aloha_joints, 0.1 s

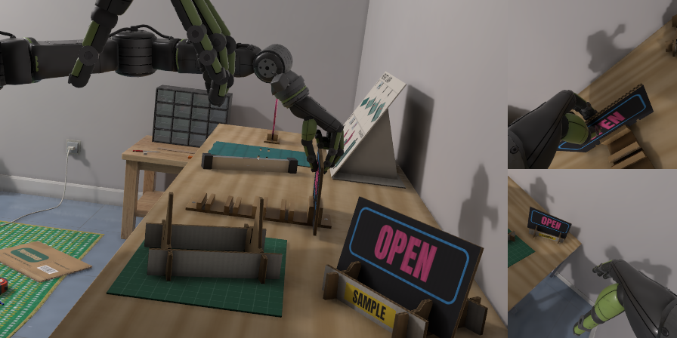R joints 6 114 24 96 110 -80 16, 404 -431 325, 0 0 -100, 100 0 0, 96, tips 15 -12 123, 21 106 124, 4 106 125, -13 107 122, -28 104 102. L joints 99 38 -96 61 84 -53 19, 693 274 115, 7 0 -100, -99 14 -7, 2, tips 15 -36 125, 24 -53 126, 7 -54 126, -10 -40 66, -21 -39 59. Torso joints 291. Base. Camera 454 -1019 392, 8 97 -22, 99 -6 11
[1.723, 0.664, -1.676, 1.065, 1.458, -0.932, 0.328, 0.03, 0.015, -0.036, 0.125, 0.024, -0.053, 0.126, 0.007, -0.054, 0.126, -0.010, -0.040, 0.066, -0.021, -0.039, 0.059, 0.105, 1.996, 0.426, 1.675, 1.921, -1.388, 0.273, 1.00, 0.015, -0.012, 0.123, 0.021, 0.106, 0.124, 0.004, 0.106, 0.125, -0.013, 0.107, 0.122, -0.028, 0.104, 0.102, 0.291, 0.000, 0.000, 0.000]

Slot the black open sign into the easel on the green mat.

[1.735, 0.661, -1.669, 1.059, 1.463, -0.948, 0.320, 0.00, 0.017, -0.054, 0.118, 0.021, -0.043, 0.122, 0.006, -0.047, 0.122, -0.010, -0.040, 0.063, -0.020, -0.039, 0.056, 0.106, 1.995, 0.426, 1.676, 1.921, -1.388, 0.273, 1.00, 0.015, -0.012, 0.123, 0.021, 0.106, 0.124, 0.004, 0.106, 0.125, -0.013, 0.107, 0.122, -0.028, 0.104, 0.102, 0.291, 0.000, 0.000, 0.000]
